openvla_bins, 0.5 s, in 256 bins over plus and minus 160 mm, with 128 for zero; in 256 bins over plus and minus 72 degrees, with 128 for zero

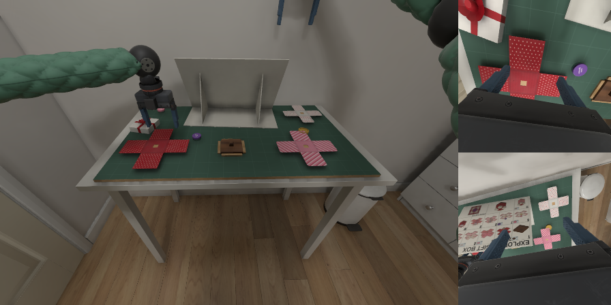R 250 -498 651, 0 77 64, 100 -2 2, 110. L -249 -107 643, 1 77 64, 100 4 -5, 95. Base. Head -1 39. Camera 412, 0 -77 -64

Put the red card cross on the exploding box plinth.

129 128 129 128 128 128 255 113 128 127 128 122 124 221 128 128 128 128 128
